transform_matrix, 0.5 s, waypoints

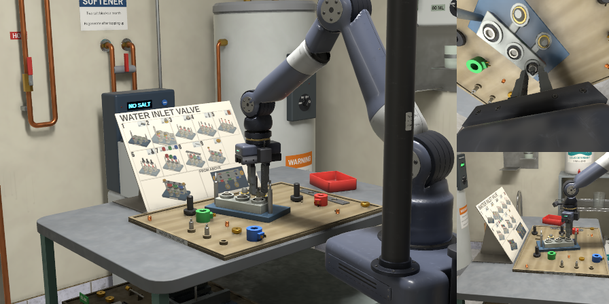R 471 170 85, 0 0 -100, 0 -100 0, 23. Base. Camera -988 910 501, 90 -40 -19, -41 -91 -2
matrix: 1.000 0.000 0.000 0.471 0.000 -1.000 0.004 0.170 0.000 -0.004 -1.000 0.085; gripper: 0.023
base: 0.000 0.000 0.000

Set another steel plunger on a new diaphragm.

matrix: 1.000 0.000 0.003 0.441 0.000 -1.000 0.003 0.231 0.003 -0.003 -1.000 0.119
